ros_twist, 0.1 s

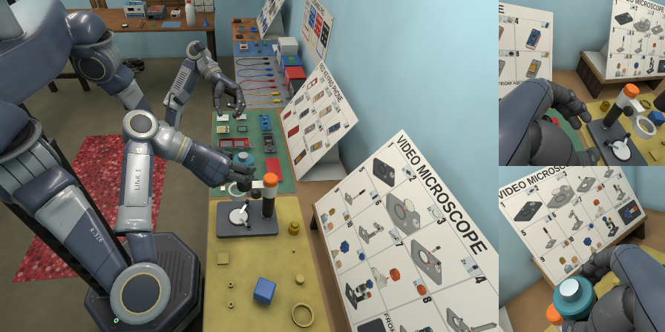R 476 -109 283, 65 45 -61, 57 -82 0, 43, tips 15 18 124, 24 75 125, 7 76 125, -10 43 56, -22 42 51. L 442 157 251, -11 -81 -57, -99 13 -1, 30, tips 15 -24 124, 24 -69 125, 6 -69 125, -10 -40 66, -22 -39 60. Base. Camera 461 -567 739, 5 70 -71, 100 -6 1

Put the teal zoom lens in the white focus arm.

right_twist: {linear: {x: -0.038, y: 0.079, z: -0.107}, angular: {x: -0.01, y: 0.01, z: 0.54}}
right_gripper: {position: 0.028}
right_thumb: {thumb_x: 0.000, thumb_y: 0.000, thumb_z: 0.000}
right_index: {index_x: 0.000, index_y: 0.000, index_z: 0.000}
right_middle: {middle_x: 0.000, middle_y: 0.000, middle_z: 0.000}
right_ring: {ring_x: 0.000, ring_y: 0.000, ring_z: 0.000}
right_little: {little_x: 0.000, little_y: 0.000, little_z: 0.000}
left_twist: {linear: {x: 0.002, y: 0.004, z: -0.001}, angular: {x: 0.00, y: 0.00, z: 0.00}}
left_gripper: {position: 0.030}
left_thumb: {thumb_x: 0.000, thumb_y: 0.000, thumb_z: 0.000}
left_index: {index_x: 0.000, index_y: 0.000, index_z: 0.000}
left_middle: {middle_x: 0.000, middle_y: 0.000, middle_z: 0.000}
left_ring: {ring_x: 0.000, ring_y: 0.000, ring_z: 0.000}
left_little: {little_x: 0.000, little_y: 0.000, little_z: 0.000}
cmd_vel: {linear: {x: 0.000, y: 0.000}, angular: {z: 0.00}}
